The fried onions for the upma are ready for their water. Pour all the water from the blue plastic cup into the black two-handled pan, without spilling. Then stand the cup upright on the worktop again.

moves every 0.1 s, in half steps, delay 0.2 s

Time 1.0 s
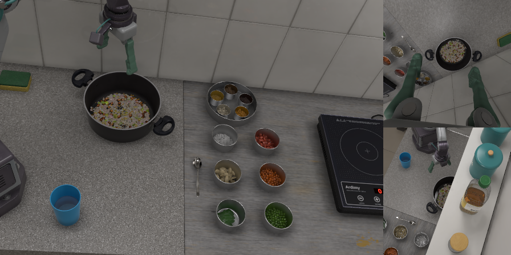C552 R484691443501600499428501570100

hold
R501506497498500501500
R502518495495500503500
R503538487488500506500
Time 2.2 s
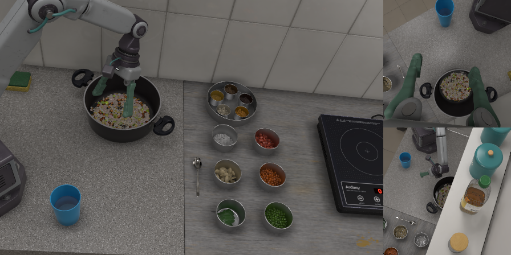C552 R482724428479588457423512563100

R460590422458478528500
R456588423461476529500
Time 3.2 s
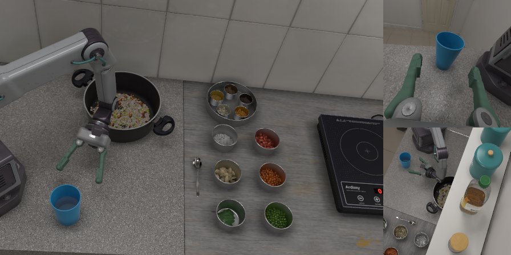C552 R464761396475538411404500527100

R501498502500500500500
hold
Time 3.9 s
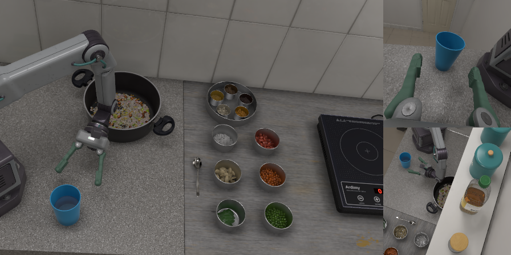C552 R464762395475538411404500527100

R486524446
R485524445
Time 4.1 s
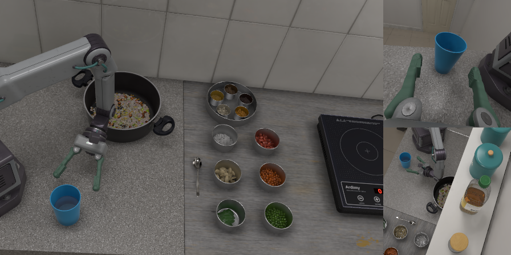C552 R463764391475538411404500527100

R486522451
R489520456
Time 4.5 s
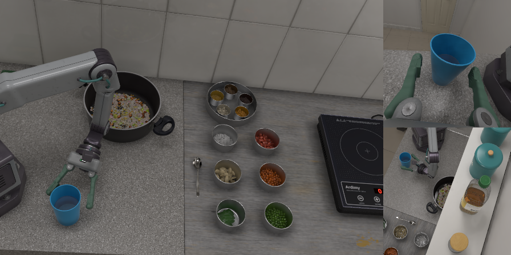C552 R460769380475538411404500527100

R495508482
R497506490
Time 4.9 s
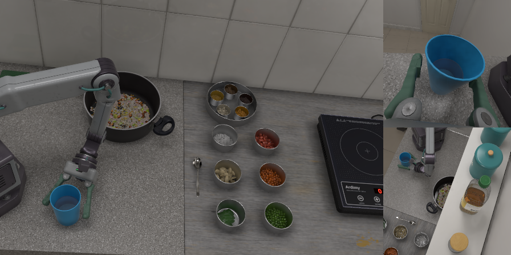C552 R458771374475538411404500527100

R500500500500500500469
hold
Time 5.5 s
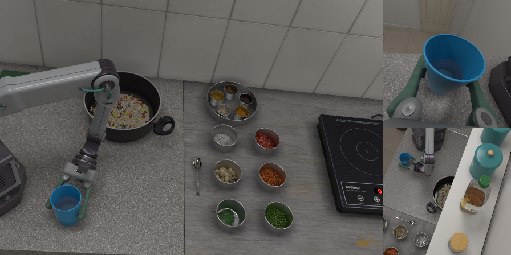C552 R458772374475538411404500527076

R500500500500500500493
hold
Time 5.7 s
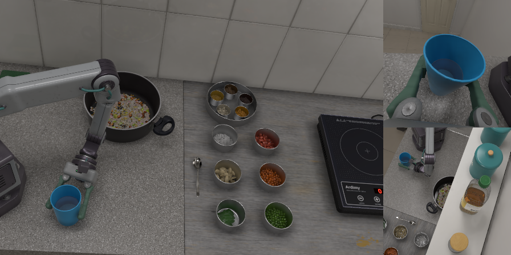C552 R458772374475538411404500527075

hold
hold
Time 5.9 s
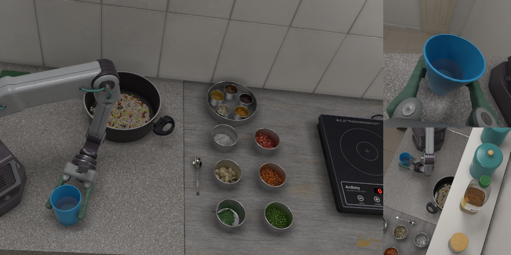C552 R458772374475538411404500527075

hold
R500492500
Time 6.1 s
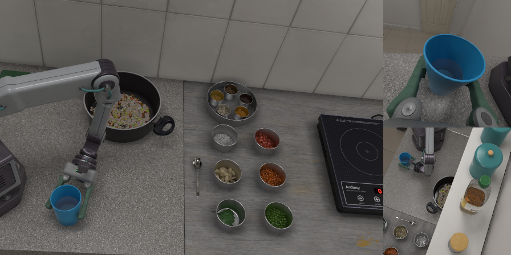C552 R458772374475538411404500527075

R501482502500498500500
R503466510500494500500
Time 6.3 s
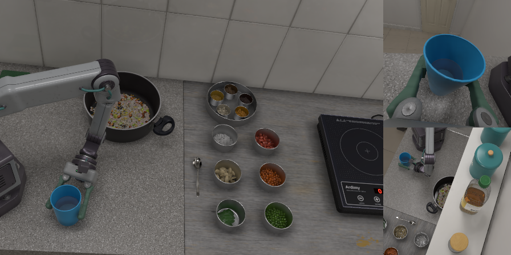C552 R458772374475538411404500527075

R508454520500490500500
R515444537500480500500
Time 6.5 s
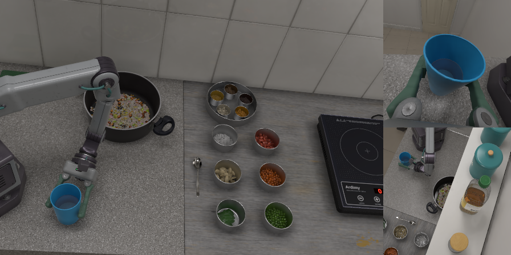C552 R458769374476538411403500526075

R521438554498470501500
R526440572498462501500
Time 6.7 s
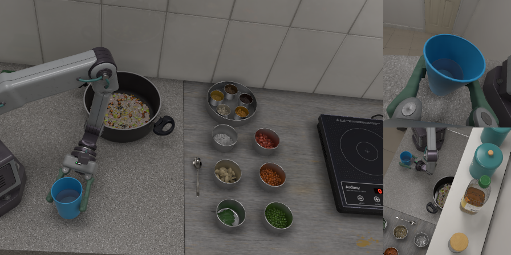C552 R459764377480539410402500521075

R529444584500456500500
R530452590500454500500
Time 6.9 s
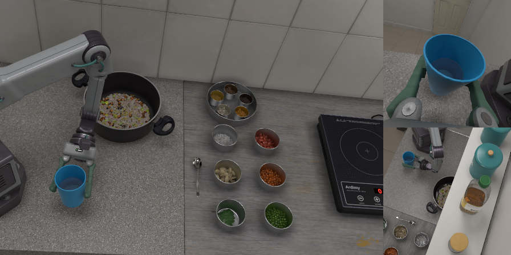C552 R462757384492538408400500509075

R532460594499454498500
R531466596497454499500
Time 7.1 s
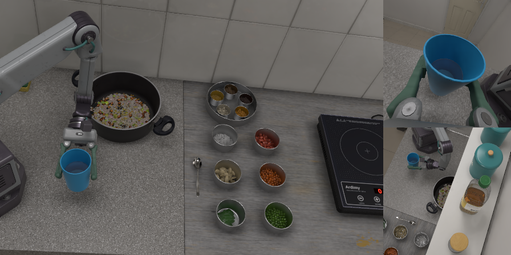C552 R464753391504538408400500496075

R530470599500452500500
R529476600500452500500
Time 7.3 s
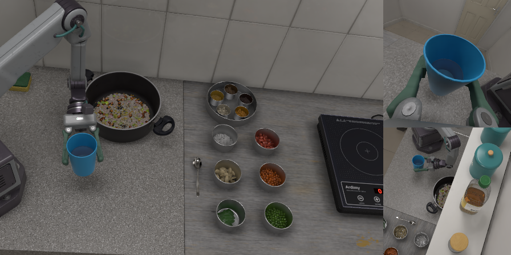C552 R468747404524538411403501475075

R530480602500452500500
R529484604500454500500
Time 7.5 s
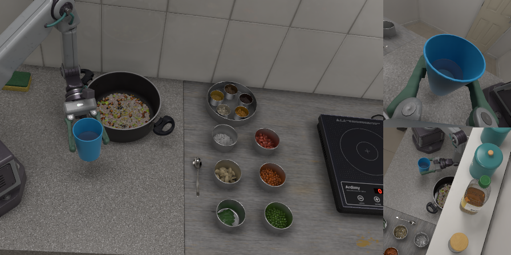C552 R471744414539538416409500458075

R528486607500454500500
R523490603500456500500
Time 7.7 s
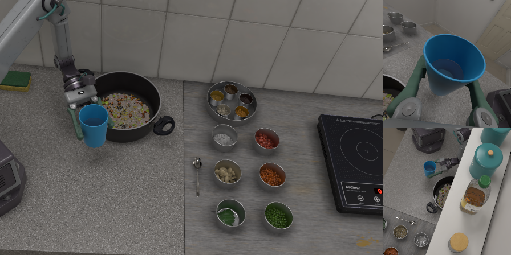C552 R475742425553538424418500442075

R520494593500460500500
R517498577500468500500
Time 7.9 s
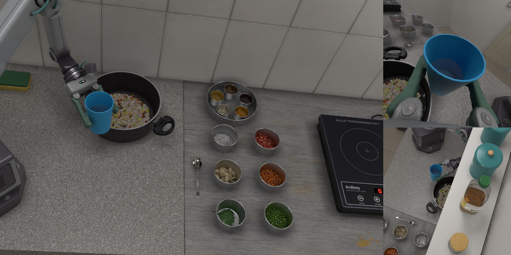C552 R477741437565538434429500430075

R512500559500476500500
R508500541500482500500
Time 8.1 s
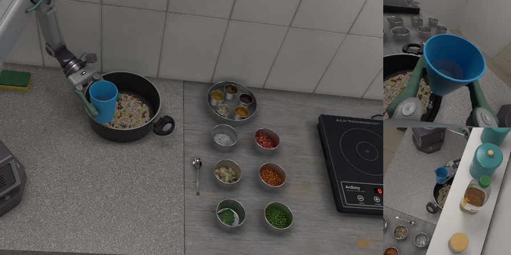C552 R479740447574538444439500421075

R504500525500488500500
R502500513
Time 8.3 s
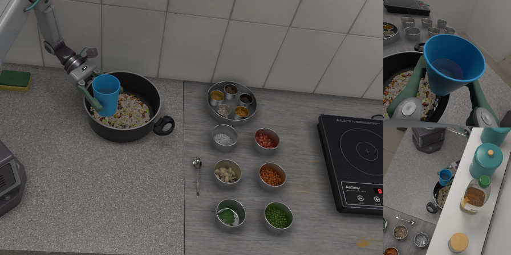C552 R481741452578537450446500416075

hold
hold
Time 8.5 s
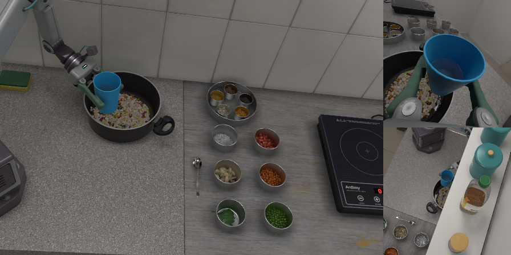C552 R481741455580537453449500414075

hold
R502498499497498504500
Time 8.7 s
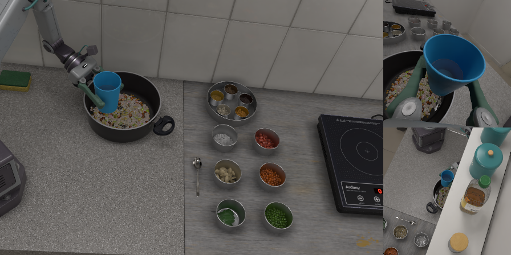C552 R481741455580537453449500414075

R505494502491496509500
R518492513484494513500
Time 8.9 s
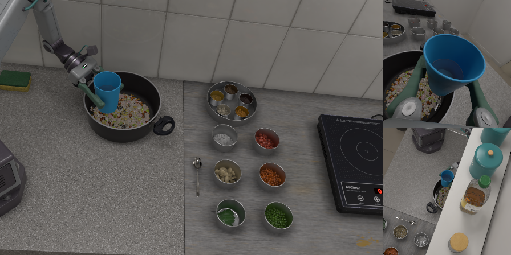C552 R481741455580538453449500414075

R528490524478494518500
R532490524474492520500
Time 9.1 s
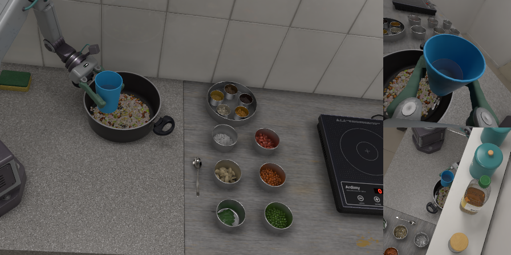C552 R482740455579539453451494413075

R529490521472490521500
R516492510470488520500
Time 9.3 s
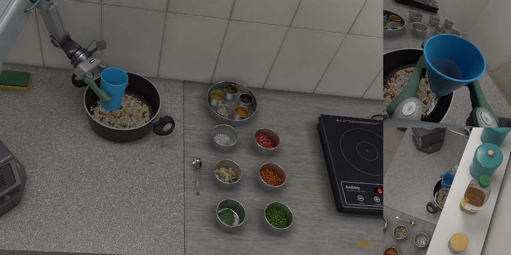C552 R485739458577540451454483413075

R504492495470490520500
R499494489469490518500
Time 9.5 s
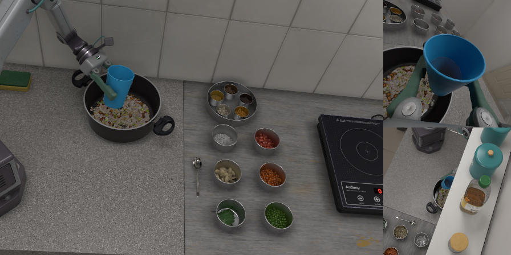C552 R488738460576541449459470414075

R499496489467490519500
R500498491469490518500
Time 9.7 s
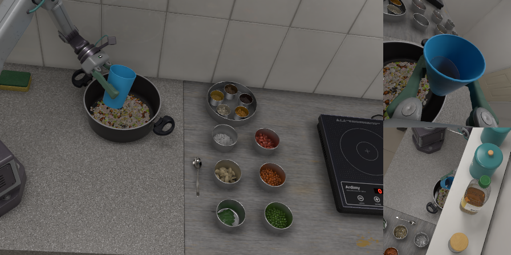C552 R488737459575540448465458417075

R503500492471490517500
R502500495472492516500
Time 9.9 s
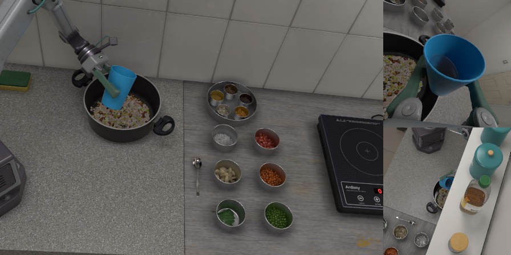C552 R488737458575539446471445421075

R502500495473492514500
R503502496475492513500
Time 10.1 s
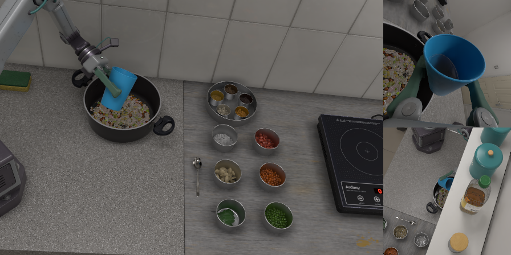C552 R488737457574538445476438425075

R504502498479494511500
R502502499480494510500
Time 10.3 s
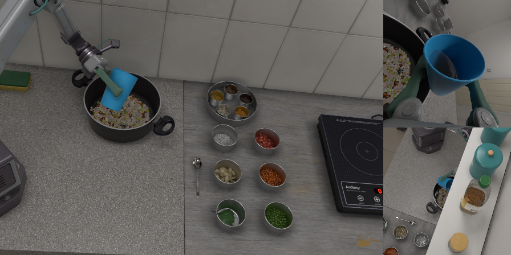C552 R489737456574536443483428433075

R502502499481494507500
R502504499481494507500
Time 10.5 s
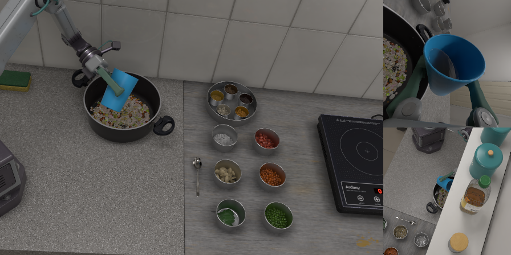C552 R489738456574534442487422438075

R503504501482494509500
R504504500480494510500
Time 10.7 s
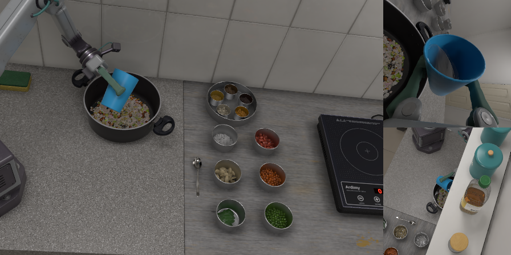C552 R489738456574532441491418444075

R504504500481494507500
R503504501481494507500
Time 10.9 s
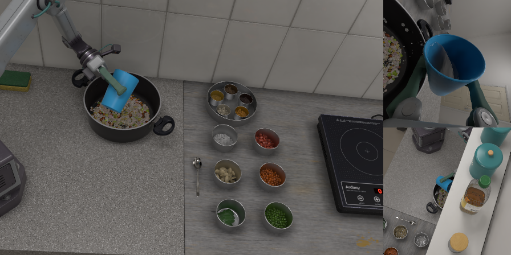C552 R490738456574531441494415448075

R504504503481494507500
R504504503481496507500
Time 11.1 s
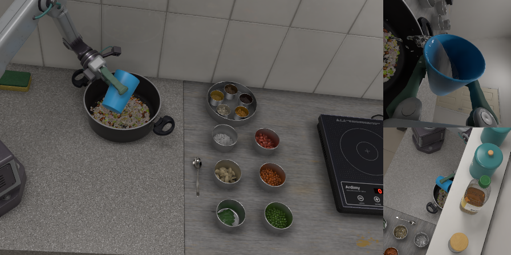C552 R490739456575528440498410456075

R504504503480496506500
R504504503480494506500
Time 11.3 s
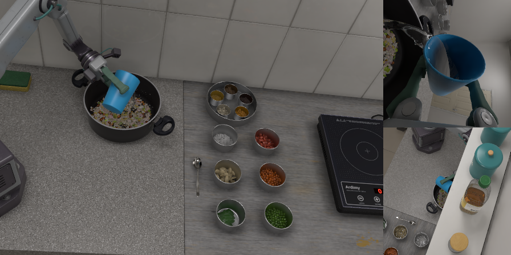C552 R491740456575526440502407463075

R504504503481494507500
R505502504481494507500
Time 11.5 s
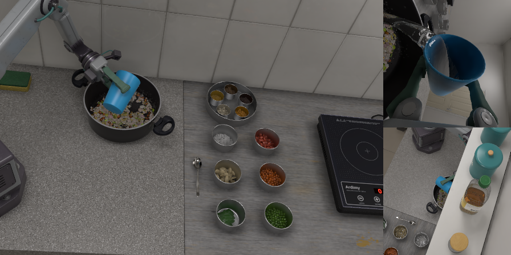C552 R491740457576523439504405470075

R505502504480494506500
R505500504479494506504
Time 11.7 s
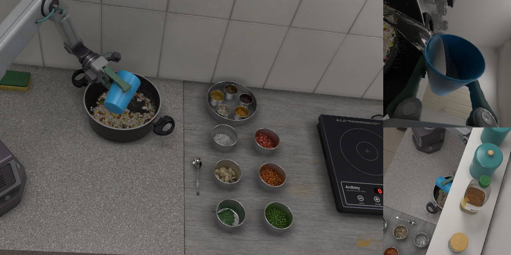C552 R491740457576521439508403476075

R505498504479494506500
R505496506479494506500
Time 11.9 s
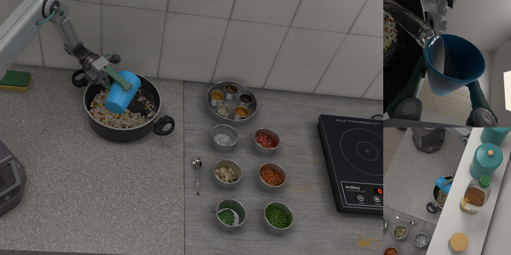C552 R492740458577518439510402484075

R506492508477494507500
R505488509474492506500
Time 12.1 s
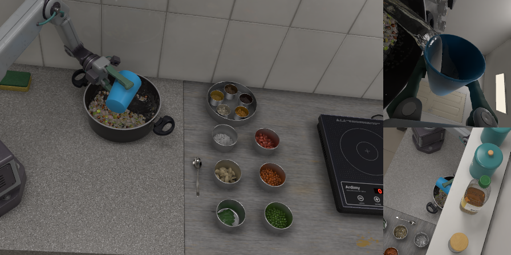C552 R492740458578515440513401492075

R505486511471492506500
R505484511470492507500
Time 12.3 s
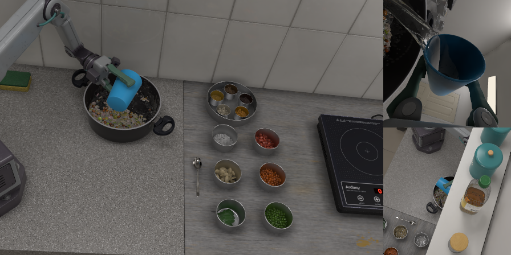C552 R493739459579512440516401502075

R506482512470492507500
R506482512470490507500
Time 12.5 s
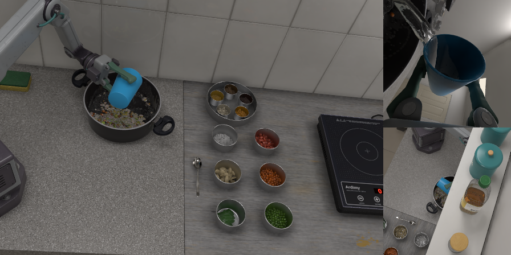C552 R494738460581507442518402513075

R505484513471492504500
R504488512477494503500
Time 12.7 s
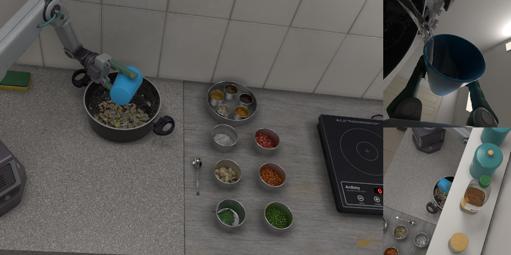C552 R494736462583502444519405524075

R502494508486496503500
R502498504494498501500
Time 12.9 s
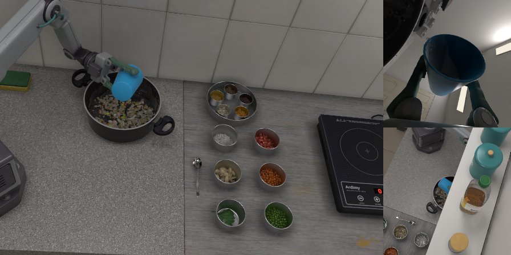C552 R495734463584498446520408535075

hold
hold
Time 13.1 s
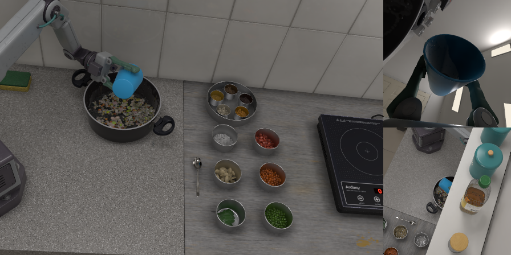C552 R495734464585496447520410539075

hold
hold
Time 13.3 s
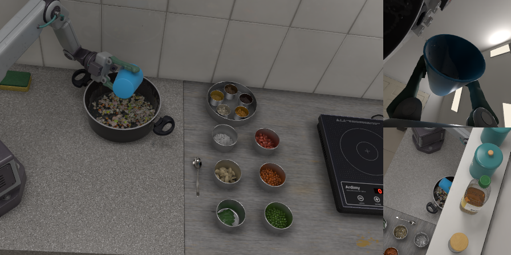C552 R495734464585496447520410539075

hold
hold
